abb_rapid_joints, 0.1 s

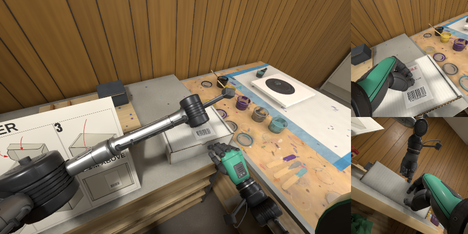R joints -38 15 6 119 -15 27 29, 381 -220 42, 84 24 -48, 47 12 88, 5, tips 15 31 124, 16 59 124, 6 43 74, -10 40 66, -21 39 59. L joints 62 -1 -75 86 18 -78 94, 485 -202 94, 5 -38 -92, -99 -12 0, 0, tips 15 -38 124, 16 -59 126, 6 -44 74, -10 -40 66, -21 -39 60. Torso joints 262. Base. Head -13 40. Camera 127 -19 517, 67 -18 -72, -23 -97 2
T_ROB_R: MoveAbsJ [-38.4,14.7,5.5,118.6,-14.7,26.8,29.2], vmax, fine, tool0;
T_ROB_R: g_MoveTo 5.4;
T_ROB_R: Set_thumb [14.6,30.7,124.0];
T_ROB_R: Set_index [15.9,58.8,124.1];
T_ROB_R: Set_middle [6.4,43.3,74.0];
T_ROB_R: Set_ring [-9.9,40.1,65.6];
T_ROB_R: Set_little [-21.4,39.2,59.0];
T_ROB_L: MoveAbsJ [62.1,-0.9,-75.2,86.4,17.9,-78.4,94.3], vmax, fine, tool0;
T_ROB_L: g_MoveTo 0.0;
T_ROB_L: Set_thumb [15.2,-37.8,123.9];
T_ROB_L: Set_index [15.8,-59.4,125.8];
T_ROB_L: Set_middle [6.4,-43.8,74.4];
T_ROB_L: Set_ring [-9.6,-39.9,65.7];
T_ROB_L: Set_little [-21.3,-39.2,59.8];
Set_torso [261.8];
Set_base [0.0,0.0,0.0];
Set_head [-13.2,40.1];

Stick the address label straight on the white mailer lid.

T_ROB_R: MoveAbsJ [-38.2,14.8,5.5,118.6,-14.7,26.7,29.2], vmax, fine, tool0;
T_ROB_R: g_MoveTo 9.3;
T_ROB_R: Set_thumb [14.6,30.2,124.1];
T_ROB_R: Set_index [14.9,65.5,126.0];
T_ROB_R: Set_middle [6.4,43.3,74.5];
T_ROB_R: Set_ring [-9.9,40.2,66.2];
T_ROB_R: Set_little [-21.3,39.3,58.5];
T_ROB_L: MoveAbsJ [61.7,-0.7,-76.8,88.5,17.9,-80.0,96.4], vmax, fine, tool0;
T_ROB_L: g_MoveTo 0.3;
T_ROB_L: Set_thumb [14.4,-36.8,124.0];
T_ROB_L: Set_index [15.4,-56.2,124.5];
T_ROB_L: Set_middle [6.4,-43.7,74.5];
T_ROB_L: Set_ring [-9.6,-39.8,65.1];
T_ROB_L: Set_little [-20.9,-38.7,59.5];
Set_base [0.1,0.0,0.0];
